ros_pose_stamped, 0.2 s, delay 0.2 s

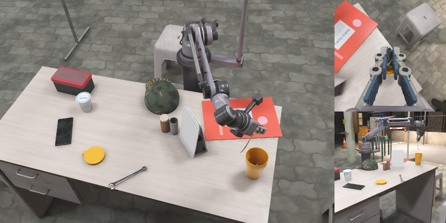R 486 360 288, -49 46 -74, 61 79 9, 8. Camera 1238 332 1228, -61 -25 -76, -29 95 -7
pose: {position: {x: 0.4858, y: 0.3596, z: 0.2876}, orientation: {x: -0.284, y: -0.888, z: -0.155, w: 0.327}}
gripper: {position: 0.0079}

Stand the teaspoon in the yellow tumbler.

pose: {position: {x: 0.4663, y: 0.4065, z: 0.2815}, orientation: {x: -0.366, y: -0.830, z: -0.144, w: 0.395}}
gripper: {position: 0.0001}
